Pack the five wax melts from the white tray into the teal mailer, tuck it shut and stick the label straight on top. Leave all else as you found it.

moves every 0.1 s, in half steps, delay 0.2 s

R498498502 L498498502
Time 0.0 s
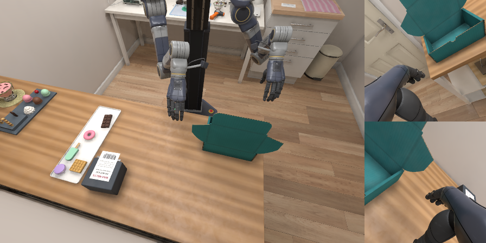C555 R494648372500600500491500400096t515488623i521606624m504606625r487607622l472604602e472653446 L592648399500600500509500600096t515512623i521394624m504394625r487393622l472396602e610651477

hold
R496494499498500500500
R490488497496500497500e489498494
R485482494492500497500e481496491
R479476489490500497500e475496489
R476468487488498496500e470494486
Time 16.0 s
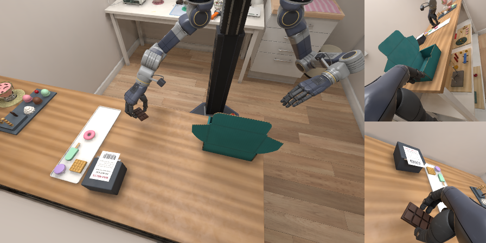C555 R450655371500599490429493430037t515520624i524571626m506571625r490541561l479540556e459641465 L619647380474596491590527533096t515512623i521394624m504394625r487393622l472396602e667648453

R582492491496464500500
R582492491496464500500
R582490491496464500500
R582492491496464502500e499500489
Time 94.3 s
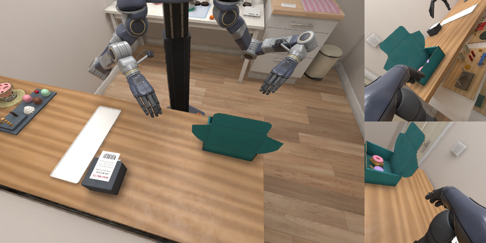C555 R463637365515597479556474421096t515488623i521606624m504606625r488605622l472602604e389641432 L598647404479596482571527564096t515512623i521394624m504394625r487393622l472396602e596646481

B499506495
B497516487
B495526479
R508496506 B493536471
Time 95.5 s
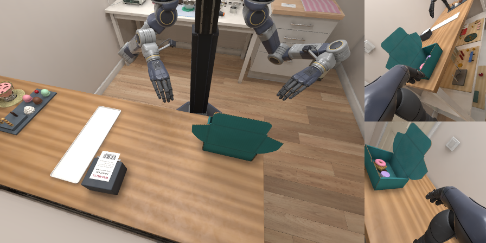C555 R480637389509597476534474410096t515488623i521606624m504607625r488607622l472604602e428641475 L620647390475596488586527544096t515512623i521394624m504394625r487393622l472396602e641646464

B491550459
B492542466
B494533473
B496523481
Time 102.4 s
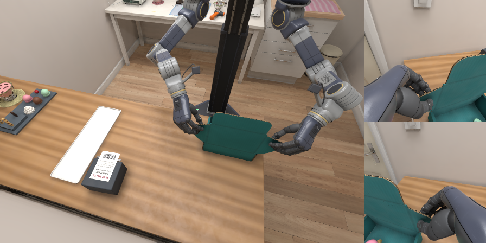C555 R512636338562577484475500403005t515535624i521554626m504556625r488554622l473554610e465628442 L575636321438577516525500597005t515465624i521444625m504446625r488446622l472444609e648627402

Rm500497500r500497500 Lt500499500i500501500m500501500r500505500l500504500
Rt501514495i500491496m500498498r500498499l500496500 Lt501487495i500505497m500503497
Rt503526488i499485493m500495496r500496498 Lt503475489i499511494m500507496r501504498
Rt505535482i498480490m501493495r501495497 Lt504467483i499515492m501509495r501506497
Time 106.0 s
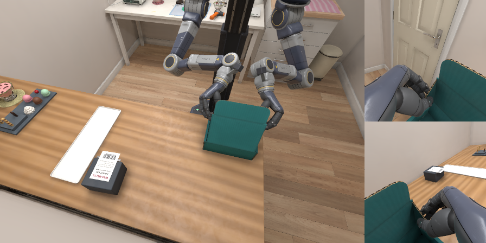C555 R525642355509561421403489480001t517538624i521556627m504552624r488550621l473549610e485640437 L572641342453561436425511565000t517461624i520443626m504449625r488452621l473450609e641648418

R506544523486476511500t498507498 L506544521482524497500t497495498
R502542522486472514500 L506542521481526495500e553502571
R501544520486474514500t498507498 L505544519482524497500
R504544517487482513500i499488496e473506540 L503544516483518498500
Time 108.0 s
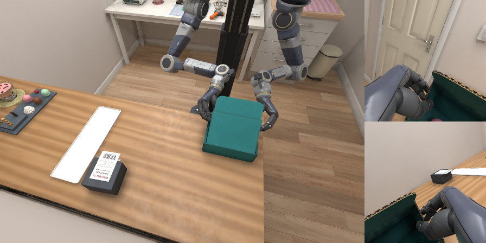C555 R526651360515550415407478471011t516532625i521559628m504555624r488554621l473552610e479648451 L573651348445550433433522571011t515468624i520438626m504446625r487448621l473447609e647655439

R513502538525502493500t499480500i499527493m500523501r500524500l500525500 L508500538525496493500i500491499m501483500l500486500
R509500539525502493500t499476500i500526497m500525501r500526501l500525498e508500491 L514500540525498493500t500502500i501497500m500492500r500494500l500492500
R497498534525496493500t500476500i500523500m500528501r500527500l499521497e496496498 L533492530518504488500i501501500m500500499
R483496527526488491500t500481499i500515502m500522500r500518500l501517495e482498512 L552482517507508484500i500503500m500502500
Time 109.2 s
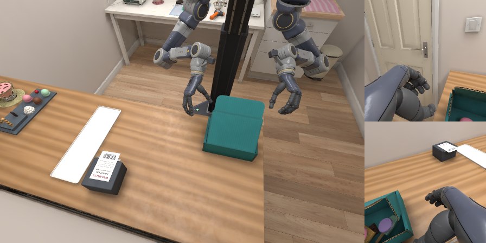C555 R513650375547579460422516440095t515492624i521602625m504602625r488603622l472601604e466646463 L588630359457573447463539584030t515476624i521431625m504431625r487431622l472429610e667637433

R483512476497468490500 L476440515485524476500
R490516469490468490500 L454452517487522477500
R494518464487468490500 L428472520486520480500e467460421
R495518463487470490500 L407488525488518482500e441468406
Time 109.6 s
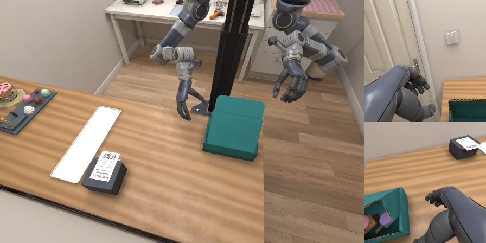C555 R510652370561575473440521422095t515492624i521602625m504602625r488603622l472601604e463645468 L583617361461575446486553584030t515476624i521431625m504431625r487431622l472429610e670625423

R495520463487470490500 L397498525488518482500e421474404
R495520463487468490500 L397500525489516483500e412478412
R496518464487468490500 L401500524489516483500e405476425
R498518463490470490500 L407500525490516485500e408478441
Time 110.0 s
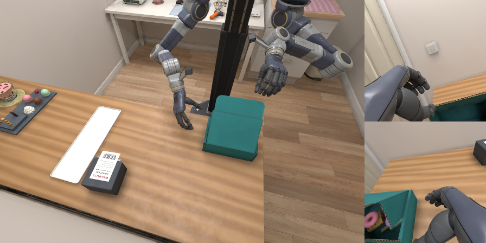C555 R509656362572567483463517409095t515492624i521602625m504602625r488603622l472601604e463644467 L561615366465575445505561579030t515476624i521431625m504431625r487431622l472429610e655618402

R498520463490470490500 L422498522493512488500e422480455
R498520463488468492500 L443498516495508491500
R498518463488468492500 L471500508496506495500
R500516462490468490500 L494500505
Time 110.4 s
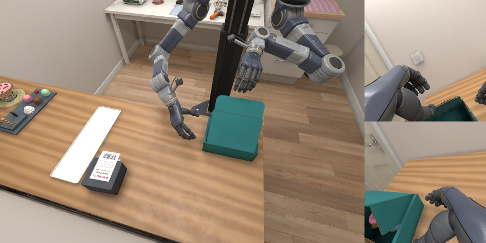C555 R508660353579561496487511401095t515492624i521602625m504602625r488603622l472601604e464641459 L544615369467576444519564575030t515476624i521431625m504431625r487431622l472429610e637614392

R500516462490468490500
R501516463490470490500 L504498502
R499514470492476494500
R499510480493484495500
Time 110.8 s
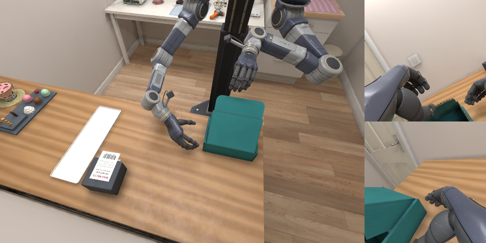C555 R508663345583554512512503401095t515492624i521602625m504602625r488603622l472601604e470634442 L543615370467576443520564574030t515476624i521431625m504431625r487431622l472429610e636614391

R501504492496492498500
hold
hold
hold
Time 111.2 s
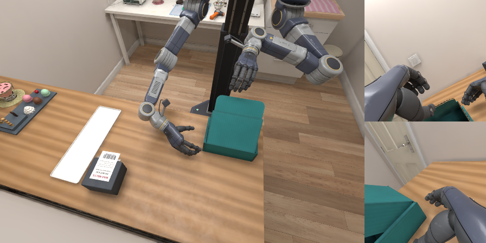C555 R508665342583553517520500402095t515492624i521602625m504602625r488603622l472601604e475629434 L543615370467576444520564574030t515476624i521431625m504431625r487431622l472429610e637614391

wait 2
L501500502
R503498503 L501500502
L501500502
hold
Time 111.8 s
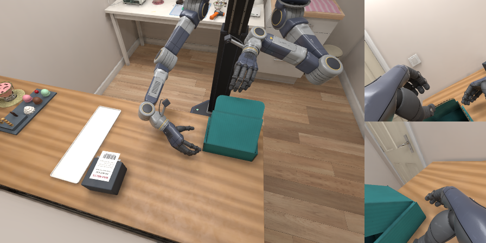C555 R508665342583553517519500402095t515492624i521602625m504602625r488603622l472601604e475629434 L543616370467576444520564574030t515476624i521431625m504431625r487431622l472429610e637614391

hold
R522498505500498500500 L501518502493498501500
R543498506 L501536502487496503500
R552498507500498500500 L500540497490496503500e505520509
R548498508 L497536490493498504500e506512508
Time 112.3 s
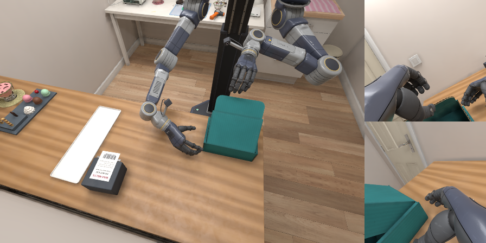C555 R513665342583553518520500402095t515492624i521602625m504602625r488603622l472601604e475631435 L543620369467572439518568571030t515476624i521431625m504431625r487430622l472429610e637617393

R536498512498498501500 L496530483
R523498515 L496526483
R512498511 L497514490
hold
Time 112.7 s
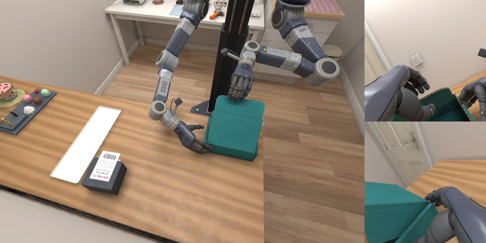C555 R520665344583553518522500402095t515492624i521602625m504602625r488603622l472601604e476635438 L542627365467570437517570569030t515476624i521431625m504431625r487430622l472429610e639619394

Ri500499500
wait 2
Ri501498501
hold
R501496502
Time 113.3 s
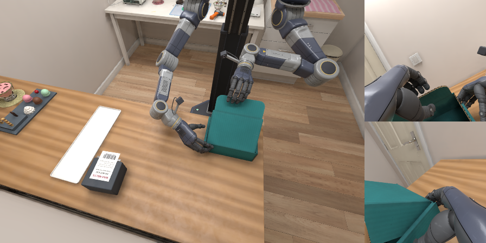C555 R521665345583553518521500402095t515492624i521603625m504602625r488603622l472601604e476635438 L542627365467570437517570569030t515476624i521431625m504431625r487430622l472429610e639620394

hold
hold
hold
R501498504 L500498503t500495500i500504500m500504500r500505500l500505500
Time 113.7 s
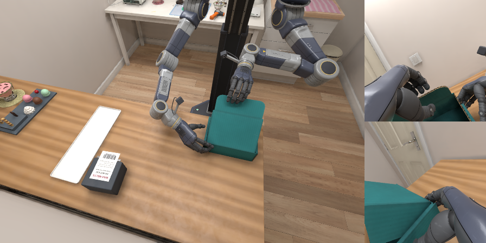C555 R521665345583553518521500402095t515492624i521601626m504602625r488603622l472601604e476635438 L542627365467570437517570569030t515476624i521431625m504431625r487430622l472429610e639620394

hold
Lt500495500i500505500m500505500r500505500l500505500
L503498503t500496500i500505500m500505500r500505500l500506500
Lt500496500i500505500r500505500l500506500
Lt500496500i500505500m500505500r500505500l500506500
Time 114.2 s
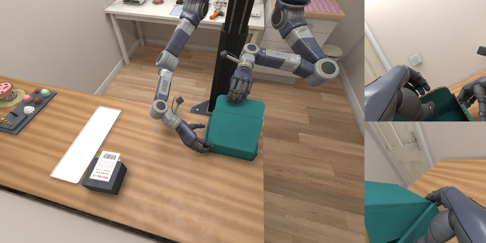C555 R521665345583553518522500402095t515492624i521601626m504602625r488603622l472601604e475635438 L542627365467570437517570569019t515471624i521436625m504436625r487436622l472435610e639620394

Lt500496500i500505500m500505500r500505500l500506500
Ri500500499 Lt500496500i500505500m500505500r500505500l500506500
Lt500496500i500505500m500505500r500505500l500506500
Ri499500499 Lt500495500i500505500m500505500r500505500
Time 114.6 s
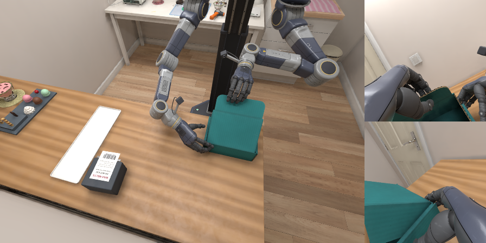C555 R521665345583553518522500402095t515492624i521601626m504602625r488603622l472601604e475635438 L542627365467570437517570569008t515466624i521442625m504442625r487443622l472443610e639620394

Lt500495500i500505500m500505500r500505500
Lt499495500i500505500m500504500
Ri500501501 L500498500494500499500t500493498i500504499m500501499r500502499l501503499
L499498498487500503500t502480491i499509495m500504497r501504498
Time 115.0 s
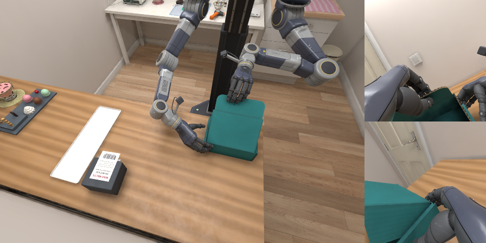C555 R521665345583553518522500402095t515492624i520601625m504602625r488603622l472601604e475635438 L542627365467570437517570569001t515463625i521447626m504447626r487447622l472446610e639619394

L500500497477500506500t504468483i498515492m500507495r501505498
L502500499471498508500t504466482i498516492m500508496r501505498e504508505
L503504503466498509500i499518492m501508496
Ri500498500 L499510506465500511500r501506498l501503499
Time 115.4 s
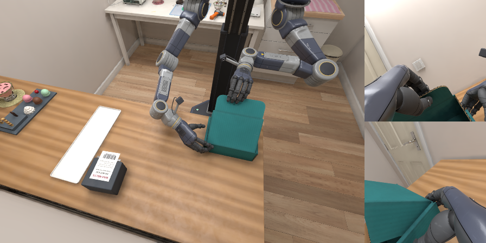C555 R521664345583553518522500402096t515492624i521603625m504602625r488603622l472601604e476635438 L542626364465558426514581557000t515460624i519448625m503448625r487448622l472447609e640621395

L501516507465500511500
Ri501497501 L504520507463500512500e490516503
Re496494495 L505524509463500512500e483516501
L504528507465498511500e478520502
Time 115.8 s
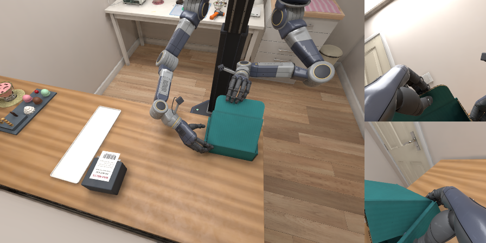C555 R521665345583553518521500402096t515492624i520604624m504602625r488603622l472601604e476635438 L542628365461533414508594532000t516460624i523448626m505448625r487448622l473446610e639624397

Ri501495501 L503536503465498511500
Ri501494502 L502542496465498511500
L501544494470500511500e478544521
Ri502491503 L498542491478500508500t503470484i496519490r501507497l501505498e488550530
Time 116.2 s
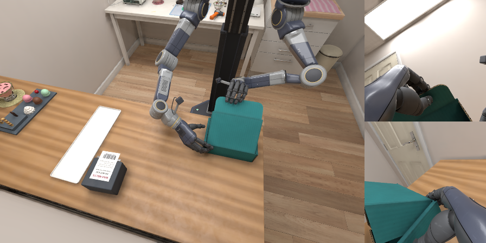C555 R520664344583554517521500402096t515492624i520607624m504604625r488603622l472601604e475634438 L542634367460505409502600505000t516459623i523447626m505448625r487448622l472446610e634629397

Ri502489503m500497501 L497532487487500506500e491536523
Ri502488504m501496501 Le493516511
Ri502488503 Lt503468484i497517491l500501500
Ri502487503 L499502496
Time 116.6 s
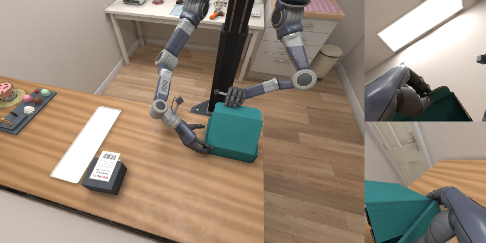C555 R520664344583554517520500402096t515492624i521606624m504603625r488603622l472601604e475634438 L542639366459492409498600492000t516460624i522449625m505448624r487448622l473449609e632636402

Rm500497500
Ri502487503m500497500
Lt505468483i499517492r502508496
L499510493504498499500t503480492i500510496m500505498r501505498
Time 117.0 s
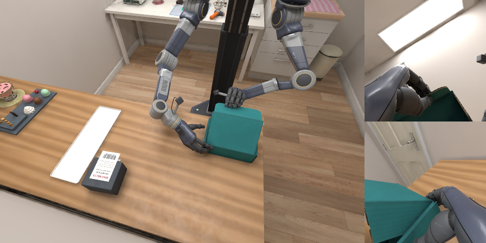C555 R520664344583554517520500402095t515492624i521603625m504601625r488603622l472601604e475634438 L542639367460492409498600492000t515460624i520449625m505448624r487448622l472449609e632636402

Ri501488503 L500528490507496499500t500496499i500502500m500501500r500501500
Ri501487503m500499500 L501540489510496500500t500501500i499499500m500499500r500499500l500498500
L499538486512498498500t500501500i499497500m500498500r500498500l500496500
L498534481513500497500t500501499i500496500m500498499r500497500l499495500
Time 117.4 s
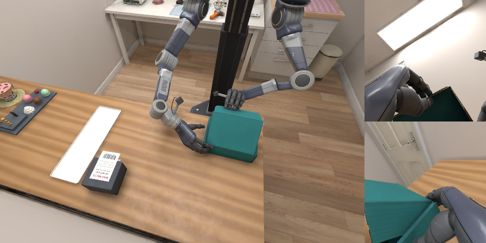C555 R520664344583554517520500402095t515492624i521602625m504600625r488603622l472601604e475634438 L542644366461495408499600495003t515464625i521447626m505445626r486446623l473449609e631638404

Ri502488503m500501500 L498530478513500497500t501501499i500494500m500497499r500495499l500491500
Ri502488503 L498526481513500497500t501508498i500482500m500491499r500484499l500482500
L499524483513500497500t501517498i500483500m500485499r501481498l500481501
Rm500501500 L499520486512500498500i500484500m500486498r502487498l500486501
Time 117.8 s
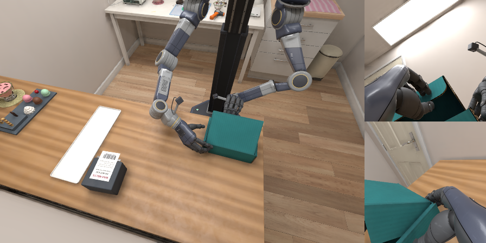C555 R520664344583553517520500402093t515492624i521599626m504601625r488603622l472601604e475634438 L542650363461502408501600502019t515471625i521438626m505435626r486436623l472438609e631640405

Ri501493501 L498516488509498498500t500509500m500485498r501493498l501489500
Ri501495501 L501516494510498497500t500509501m499491498r500499499
Ri501495501 L504508507517500496500t500512502r500499500
Ri501495501 L506494521526500494500t500516501m500504501
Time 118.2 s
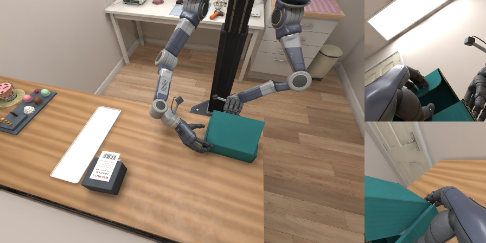C555 R520664345583554517521500402093t515492624i521598626m504602625r488603622l472601604e475634438 L541652362461508408502600508040t515474623i521421626m504416623r487421621l473421610e631640405

Ri500496501 L510476531532498492500t500517501m500507502
Ri500498501 L510462531532498492500t500511500r500502500
Ri500499500 L507462525528500493500t500497500i500502500m500499501r500501500e523484497
Ri501500500 L505466519523500494500t501483498i500505499m500499500
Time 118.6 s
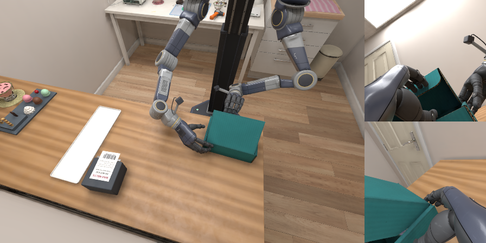C555 R521664345583553518521500402093t515492624i522597627m504602625r488603622l472601604e475635438 L543649367462530412507595529054t515490624i521422626m504420625r488421621l473420609e638638406

Ri500501500 L505462516528500493500t500484499i500504499m500498500r500502500l500502500
Ri500504499 L504456515532500492500t500490499i500502500l500503500
Ri500504499 L501458507534500488500t499507501i500496500m500504500r500499500l499500500
Ri499504499 L497462500531500485500i500496500r500499500l500498500
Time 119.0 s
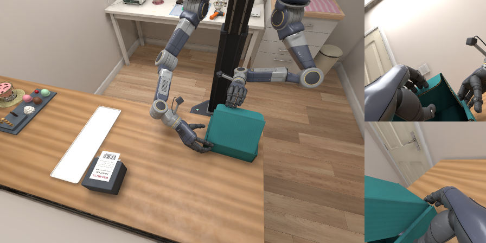C555 R521665345583553518522500402093t515492624i522598627m504602625r488603622l472601604e475635438 L544641371465550421512586549038t515475623i521426625m504418625r488423622l473421609e642636406

L496466495530502483500l500498500e485482479
L496468493530502483500e478476474
L494468492532502482500e470474470
L495470494532502482500e466470468
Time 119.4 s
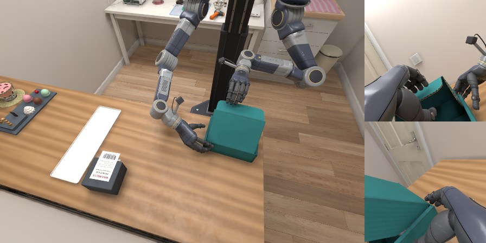C555 R521665345583553518522500402095t515492624i521601626m504602625r488603622l472601604e475635438 L543635370472572436522570568047t515484624i521422625m504422625r488422621l473420609e639633402

L495470494532502482500e465466467
L494472489532502482500e463462468
L491478479530502483500e466460471
L487486469529504482500
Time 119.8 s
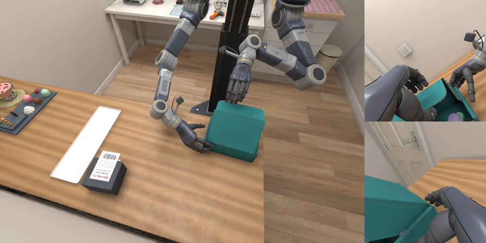C555 R521664345583553518522500402095t515492624i521601626m504602625r488603622l472601604e475634438 L542629369482588456531547583047t515484624i521422625m504422625r488422621l473420609e631626395

L484494459529508482500
L485498456527508483500
L488500463521506488500
L493500475512504493500
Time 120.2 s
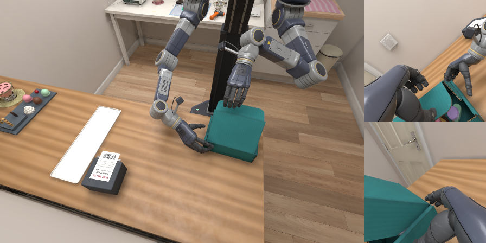C555 R521665345583553518522500402095t515492624i521601626m504602625r488603622l472601604e475634438 L540628361493597478540523589047t515484624i521422625m504422625r488422621l473420609e625618390

L498498488505502496500
hold
hold
L500500503
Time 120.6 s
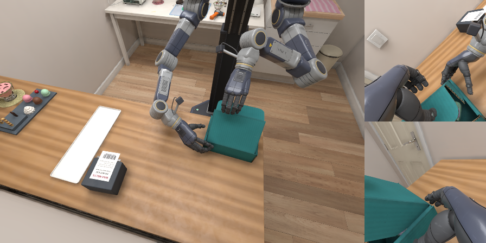C555 R521665345583553518522500402095t515492624i521601626m504602625r488603622l472601604e475634438 L539628357497599484542516589047t515484624i521422625m504422625r488422621l473420609e623615389

hold
R503498503500502500500 L501502502502502499500
R505498509500506500500 L504506502507506496500
R504500515500510500500 L506510501513508497500
R505500516500510500500 L507514499513510497500
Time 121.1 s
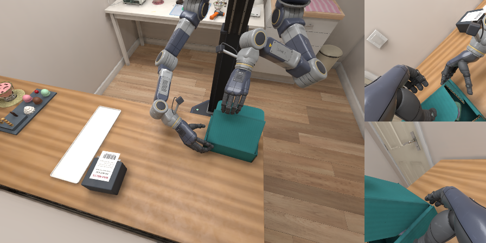C555 R521665345583553517520500402095t515492624i521601626m504602625r488603622l472601604e474636440 L539628357497599485544514589047t515484624i521422625m504422625r488422621l473420609e623616389

R506498513499508498500 L506522498513510497500e510504502
L502530496509506498500
L499536493504502499500
L499538493502500499500
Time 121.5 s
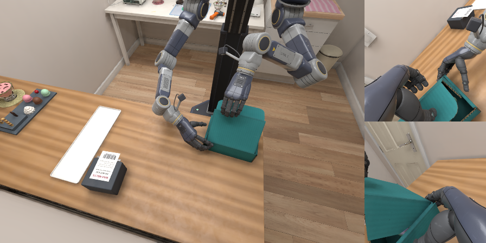C555 R522665347584553511514499401095t515492624i521602625m504602625r488603622l472601604e473640445 L540632357499600496550504587047t515484624i521422625m504422625r488422621l473420609e624617390

Ri501499500 L501536494
L500534500494500502500t500499500
L500528503493500504500t500498500
L501516502t500497500
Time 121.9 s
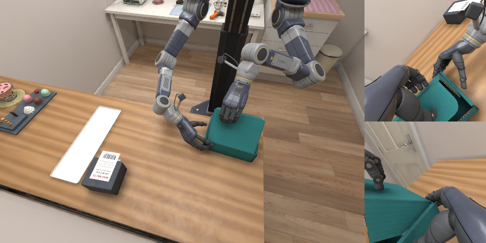C555 R522665347584553511514499401095t515492624i521602625m504602625r488603622l472601604e473640445 L539640355499600497550503586049t515486624i521422625m504422625r488422621l473420609e625622392

Lt500496500
R501498502 Lt500495499
hold
Lt500494499
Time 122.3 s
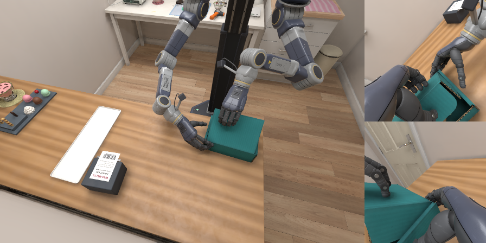C555 R522665347584553512514500401095t515492624i521602625m504602625r488603622l472601604e473639445 L539643356498600494550506586050t515487624i521422625m504422625r488422621l473420609e626623392

Lt500494500
Ri500498501 L501498502
Ri500497501 L501500502496500501500
L504508505490500503500
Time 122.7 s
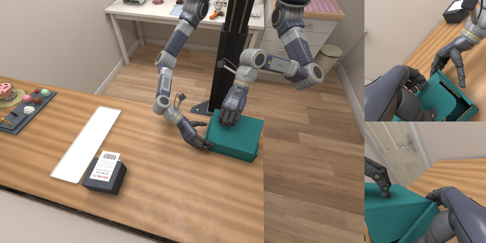C555 R522664347584553511514500401096t515492624i521603625m504602625r488603622l472601604e473639445 L539643356498600494550506586048t515485624i521422625m504422625r488422621l473420609e626623393

L506518511482502507500t500495500e527524517
Ri501496501 L508528516472502510500t499495500e536538528
L509532521466500512500e537550539
L509534524466500512500
